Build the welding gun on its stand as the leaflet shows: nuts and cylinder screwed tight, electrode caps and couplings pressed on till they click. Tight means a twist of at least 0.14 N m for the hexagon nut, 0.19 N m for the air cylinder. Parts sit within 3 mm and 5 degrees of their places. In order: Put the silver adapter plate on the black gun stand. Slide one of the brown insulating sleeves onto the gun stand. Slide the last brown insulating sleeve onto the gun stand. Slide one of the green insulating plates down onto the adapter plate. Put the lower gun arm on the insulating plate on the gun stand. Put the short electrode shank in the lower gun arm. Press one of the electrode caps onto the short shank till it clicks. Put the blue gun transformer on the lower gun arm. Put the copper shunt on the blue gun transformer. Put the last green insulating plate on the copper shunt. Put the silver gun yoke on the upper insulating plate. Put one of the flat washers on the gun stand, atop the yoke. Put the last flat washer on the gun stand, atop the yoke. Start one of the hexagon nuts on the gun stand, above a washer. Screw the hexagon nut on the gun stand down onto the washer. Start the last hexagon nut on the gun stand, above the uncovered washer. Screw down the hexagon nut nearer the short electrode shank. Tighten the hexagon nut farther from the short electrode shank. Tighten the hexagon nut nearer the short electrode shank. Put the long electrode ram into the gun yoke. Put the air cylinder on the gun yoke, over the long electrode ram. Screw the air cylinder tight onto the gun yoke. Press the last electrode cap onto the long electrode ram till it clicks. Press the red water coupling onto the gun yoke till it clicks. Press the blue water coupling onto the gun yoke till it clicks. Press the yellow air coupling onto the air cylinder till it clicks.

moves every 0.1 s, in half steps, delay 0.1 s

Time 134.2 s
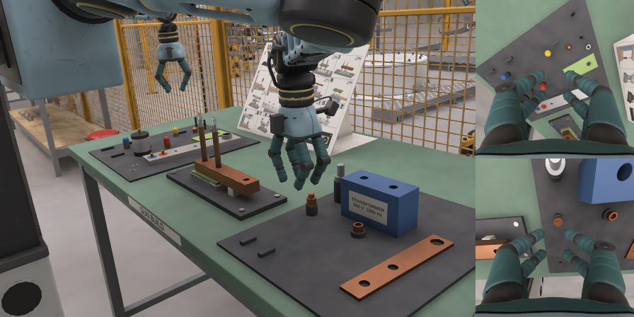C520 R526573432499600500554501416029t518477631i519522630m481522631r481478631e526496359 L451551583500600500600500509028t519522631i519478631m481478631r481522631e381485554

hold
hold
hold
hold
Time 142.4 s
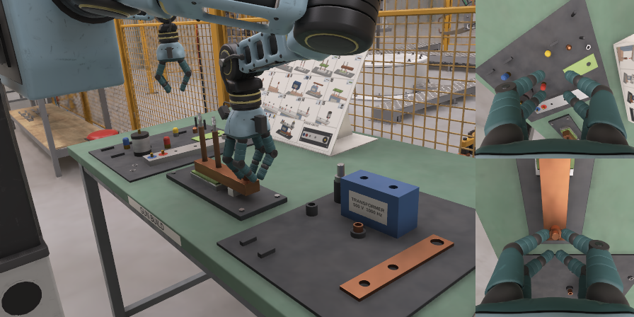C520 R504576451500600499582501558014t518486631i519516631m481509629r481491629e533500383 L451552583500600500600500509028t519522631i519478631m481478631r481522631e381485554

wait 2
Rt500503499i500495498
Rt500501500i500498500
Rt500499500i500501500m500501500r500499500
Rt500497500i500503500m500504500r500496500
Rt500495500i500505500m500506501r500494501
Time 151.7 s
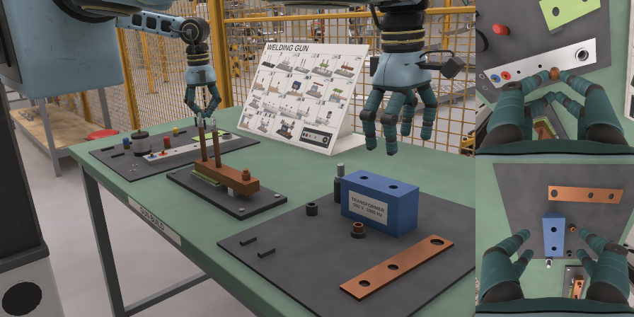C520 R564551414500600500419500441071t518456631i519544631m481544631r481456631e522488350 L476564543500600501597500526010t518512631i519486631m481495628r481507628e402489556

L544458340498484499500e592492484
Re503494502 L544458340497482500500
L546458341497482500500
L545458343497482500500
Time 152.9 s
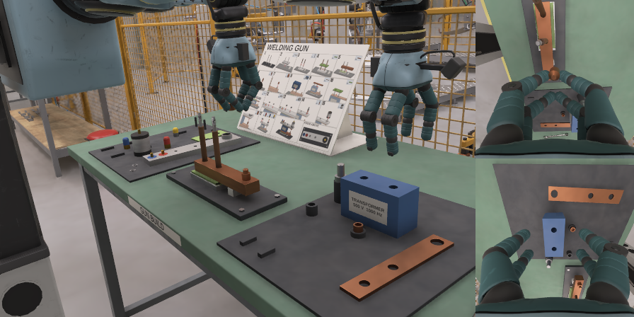C520 R564551414500600500419500441071t518456631i519544631m481544631r481456631e522487350 L501544464499600501585500553010t518512631i519486631m481495628r481507628e454485528

L520562423498492499500
L510608458
L503628482
L500622497
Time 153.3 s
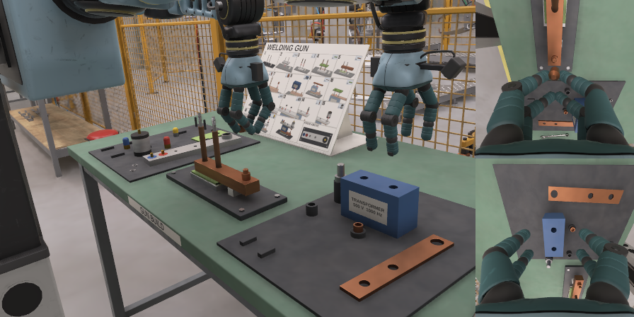C520 R564551414500600500419500441071t518456631i519544631m481544631r481456631e522487350 L504555451498600501582501557010t518512631i519486631m481495628r481507628e462489514

L496590502500500497500
L496552502
hold
Lt500493497i500513495m500504498r500496498
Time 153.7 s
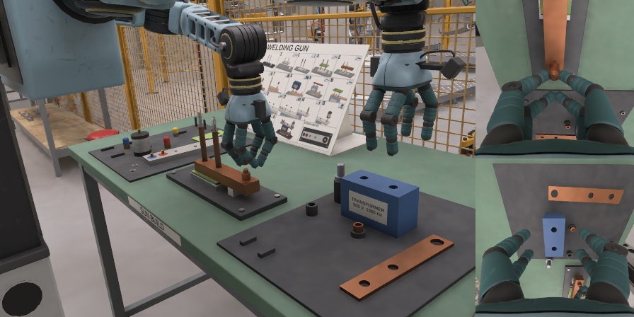C520 R564551414500600500419500441071t518456631i519544631m481544631r481456631e522487350 L505569451499600501582500557010t518512631i519486631m481495628r481507628e462497511

Lt500496498i500509497m500500501r500500501
L498500503t500496499i500508498m500499501r500501501
Lt500496499
hold
hold
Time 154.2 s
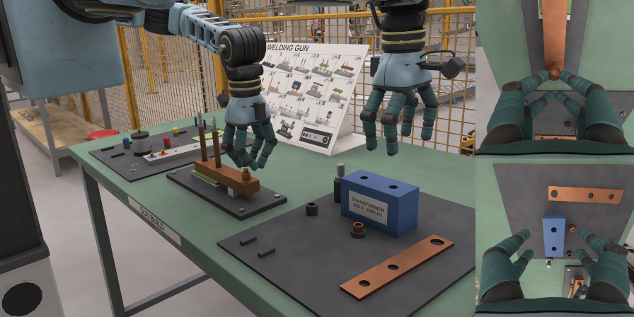C520 R564551414500600500419500441071t518456631i519544631m481544631r481456631e522487350 L505570451500600501582500557011t518513631i519486632m481494629r481509630e461497511

L495498504
hold
hold
hold
L497500500
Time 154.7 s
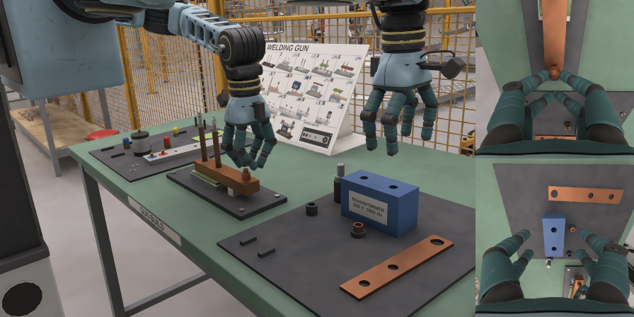C520 R564551414500600500419500441071t518456631i519544631m481544631r481456631e522487350 L504569451500600500582500557011t518513631i519486632m481494629r481509630e461497512

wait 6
L498498499498500499500
L500498497
L498500499
L498504499
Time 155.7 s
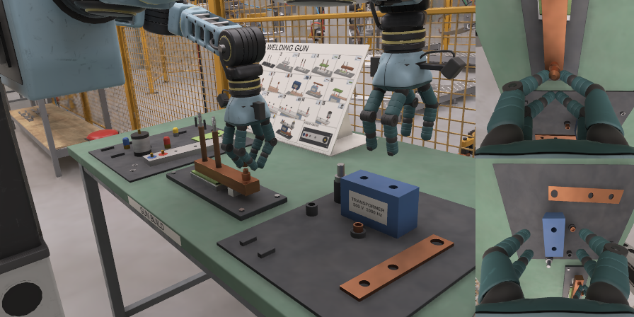C520 R564551414500600500419500441071t518456631i519544631m481544631r481456631e522487350 L505570451500600500582500557011t518513631i519486632m481494629r481509630e461497512

L497508500
L497510500
L497510500
L497508500
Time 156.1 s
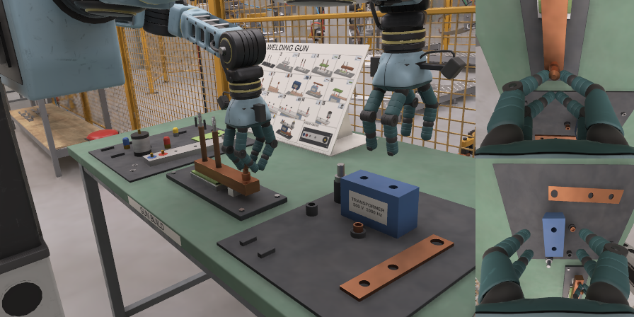C520 R564551414500600500419500441071t518456631i519544631m481544631r481456631e522487350 L505571451500600500582500557011t518513631i519486632m481494629r481509630e461498512

L496506499
hold
Li500508497
hold
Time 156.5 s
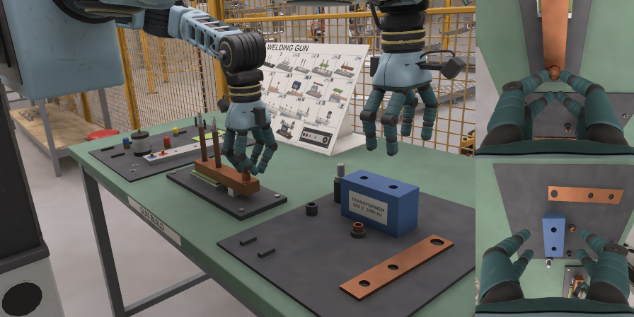C520 R564551414500600500419500441071t518456631i519544631m481544631r481456631e522487350 L505572451500600500582500557011t518513631i519486632m481494629r481509630e461498511

hold
hold
L497502500t500494498i500510496m500502499r500498499
L497506500t500492497i500513494m500505497r500495497
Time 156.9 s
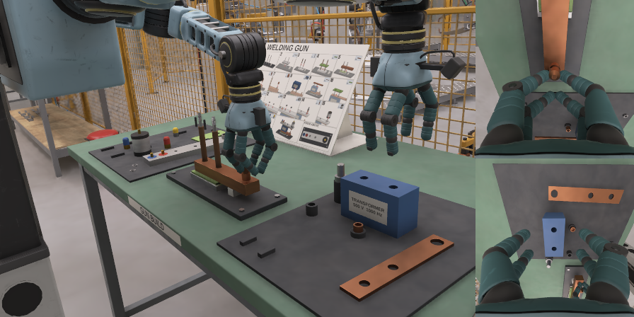C520 R564551414500600500419500441071t518456631i519544631m481544631r481456631e522487350 L505572451500600500582500557011t518513631i519486632m481494629r481509630e461498511

L497508500m500506497r500494497
L497508500t500491496i500514494m500506497r500494497
L497508500
L496508502t500491497
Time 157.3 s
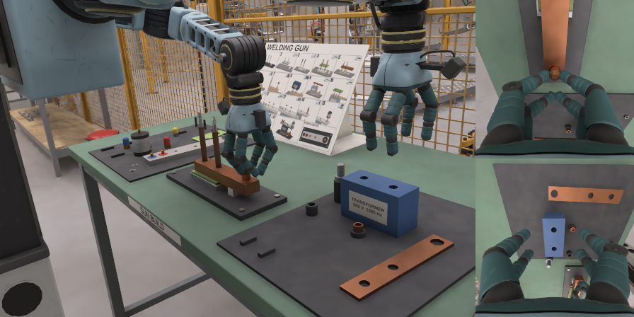C520 R564551414500600500419500441071t518456631i519544631m481544631r481456631e522487350 L505573451500600500582500557010t518513631i519487631m481495628r481507629e461499511

Lt500491497i500515494m500507497r500493497
L496504502t500489496i500518492m500509496r500491496
L498498503t500487495i500520491m500511494r500488495
L498490503t500486494i500522489m500514493r500486493
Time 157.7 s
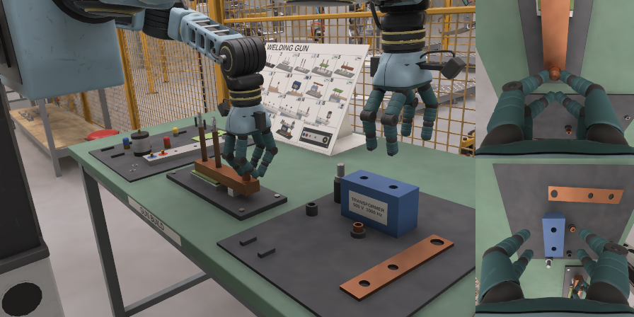C520 R564551414500600500419500441071t518456631i519544631m481544631r481456631e522487350 L505574451500600500582500557009t518512631i519487631m481495628r481507628e461499511

L498488503t500484493i500524488m500516491r500484492
L499486502t500486494i500522489m500513493r500487493
L497490500t500492497i500515494m500506497r500494497
Li500514494m500505498r500495498
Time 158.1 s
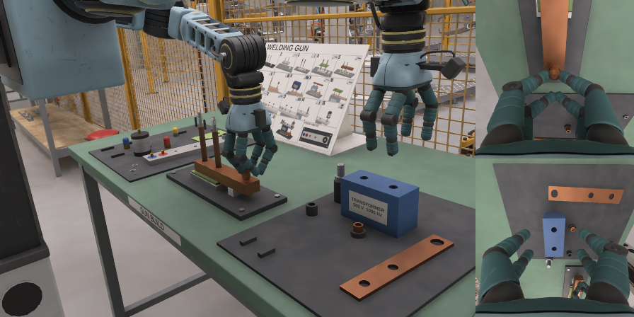C520 R564551414500600500419500441071t518456631i519544631m481544631r481456631e522487350 L505573451500600500582500557008t518511631i519487631m481496628r481507628e461499511

hold
hold
hold
hold
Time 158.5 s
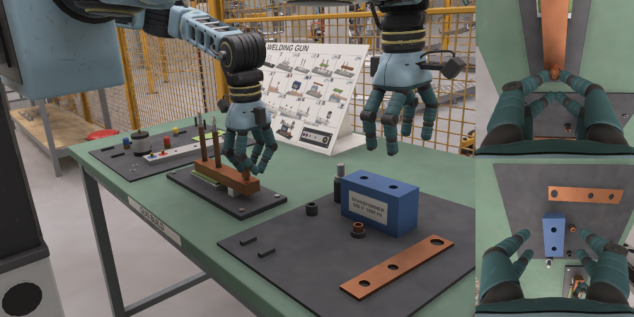C520 R564551414500600500419500441071t518456631i519544631m481544631r481456631e522487350 L505572451500600500582500557009t518512631i519487631m481495629r481507629e461498511

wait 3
L497502500
L497506500
L497510500
L497510500
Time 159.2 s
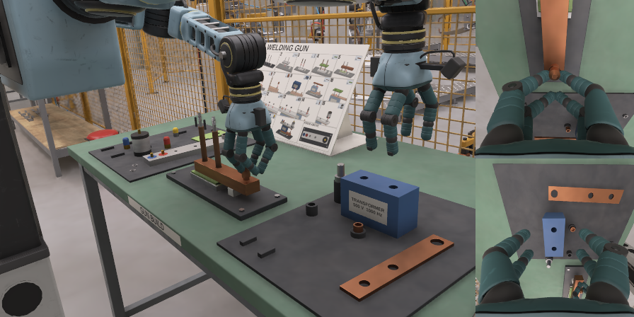C520 R564551414500600500419500441071t518456631i519544631m481544631r481456631e522487350 L505572451500600500582500557009t518512631i519487631m481495629r481507629e461499511

L497510500
L497510500
Li500515494m500507497r500493497
Lt500490496i500518493m500509496r500491496
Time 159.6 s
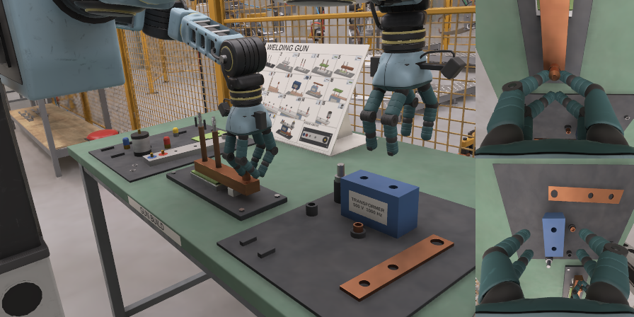C520 R564551414500600500419500441071t518456631i519544631m481544631r481456631e522487350 L505574451500600500582500557009t518512631i519487631m481495629r481507629e461499511

L496496502t500488495i500520491m500511494r500488494
L495488504t500487494i500522489m500514492r500486492
L496484502t500485493i500524488m500516491r500484491
L496484502t501487494i500521489m500513493r500487493
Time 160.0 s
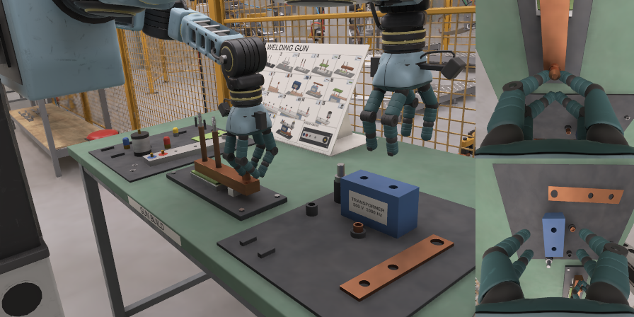C520 R564551414500600500419500441071t518456631i519544631m481544631r481456631e522487350 L505574451500600500582500557008t518511631i519488631m481496628r481507629e461499511

Lt501485494i500524488m500515492r500484492
Lt501487495i500521490m500513493r500487494
Lt500489495i499519491m500511494r500489495
Lt500487494i500521489m500513493r500487493
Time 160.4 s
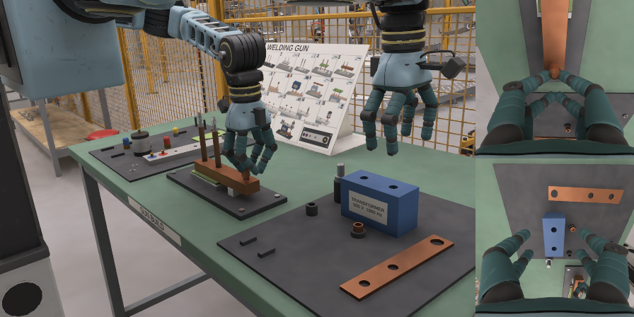C520 R564551414500600500419500441071t518456631i519544631m481544631r481456631e522487350 L505572451500600500582500557007t519511631i519488631m481496628r481507629e461498512

Lt500485493i500524488m500515491r500484491
Lt500490496i500517493m500508496r500491496
Lt500491497i500515494m500507497r500493497
L497498500t500489496i500518492m500510495r500490495
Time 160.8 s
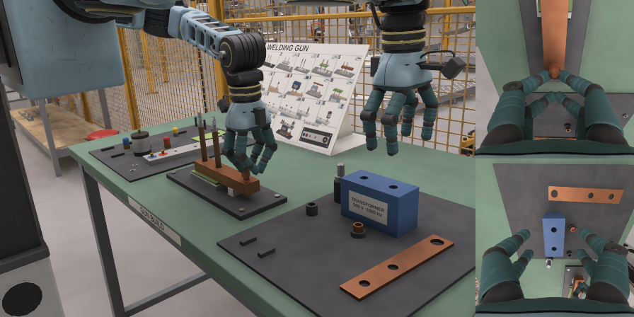C520 R564551414500600500419500441071t518456631i519544631m481544631r481456631e522487350 L505572451500600500582500557007t519511631i519488631m481496628r481507629e461498512

Lt500493497i500513494m500505497r500495497
hold
Lm500505498r500495498
L497500500
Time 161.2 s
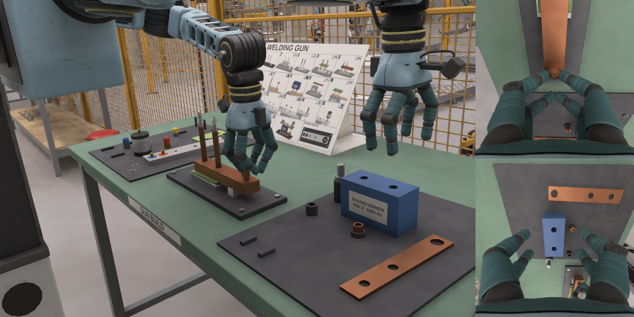C520 R564551414500600500419500441071t518456631i519544631m481544631r481456631e522487350 L505572451500600500582500557008t519512631i519488631m481495628r481507629e461498511

L497504500
L497508500
L497512500
L497514500
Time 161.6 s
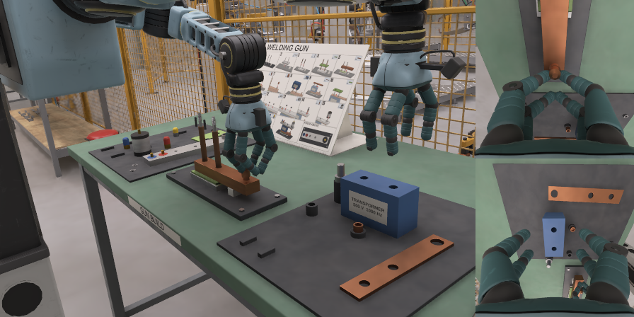C520 R564551414500600500419500441071t518456631i519544631m481544631r481456631e522487350 L505573451500600500582500557008t519512631i519488631m481495629r481507629e461499511

L496514502t500491497i500514495m500507497r500493497
L496512502t500489496i500516493m500509495r500491495
Lt500488495i500519491m500511494r500488494
L495502504t500486494i500521489m500514492r500486492
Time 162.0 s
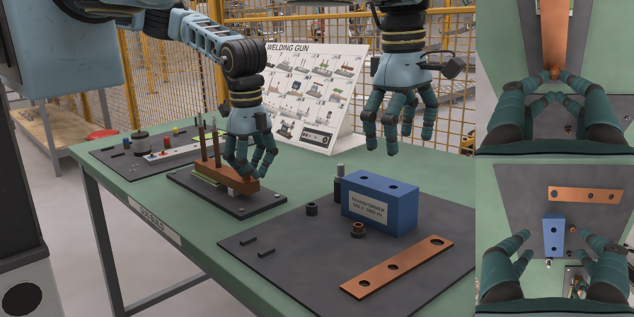C520 R564551414500600500419500441071t518456631i519544631m481544631r481456631e522487350 L505575451500600500582500557008t519512631i519488631m481495629r481507629e461499511

L495492504t500485493i500524488m500516491r500484491
L497484505t500484493i500525487m500518490r500482490
L496484502t500484492
L496484502
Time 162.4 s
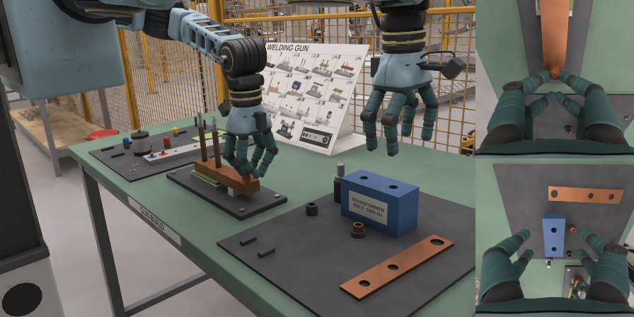C520 R564551414500600500419500441071t518456631i519544631m481544631r481456631e522487351 L505574451500600500582500557007t518511631i519488631m481496628r481507628e461499511

R496498499500500500500
hold
hold
hold
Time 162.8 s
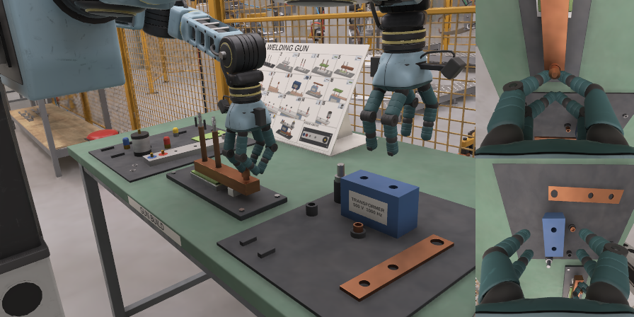C520 R564551414500600500419500441071t518456631i519544631m481544631r481456631e522487350 L505572451500600500582500557006t518510630i519488631m481496628r481507628e461499511

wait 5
L496500502
L496504502
L496510502
L496514502
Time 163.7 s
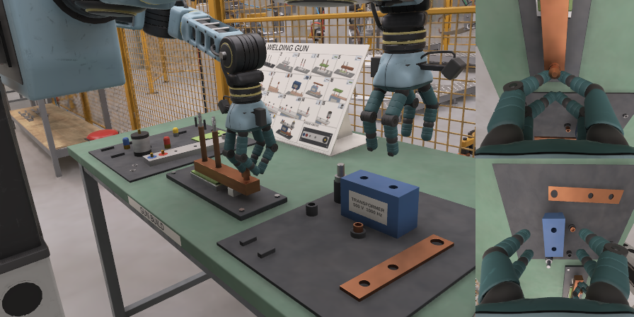C520 R564551414500600500419500441071t518456631i519544631m481544631r481456631e522487350 L505573451500600500582500557005t518510630i519489630m481496628r481507628e461499511

L496518502t501485493i499525486
L496520502
L495516504
hold
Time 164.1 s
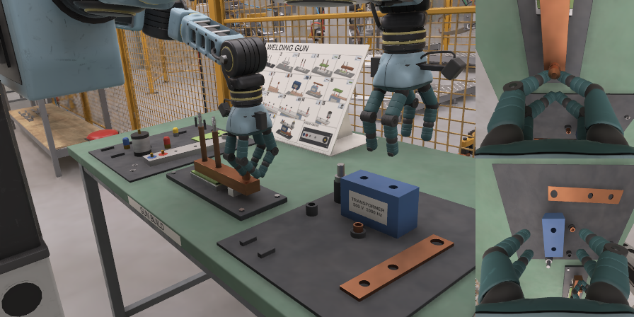C520 R564552414500600500419500441071t518456631i519544631m481544631r481456631e522487351 L505575450500600500582500557005t518510630i519489630m481496628r481507628e461500511

L494496505
L494486505
L494482505
L495482504
